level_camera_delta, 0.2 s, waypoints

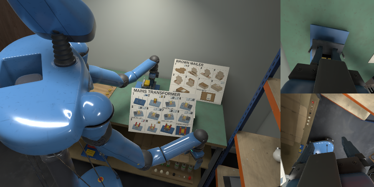R 344 1045 628, 0 100 0, 38 0 -93, 94. L 135 994 1277, 0 100 0, -24 0 -97, 32. Base. Camera 1936, 3 65 76, 100 -4 0

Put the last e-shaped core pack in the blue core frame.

R500500500 L500500500500500500515 B500500500
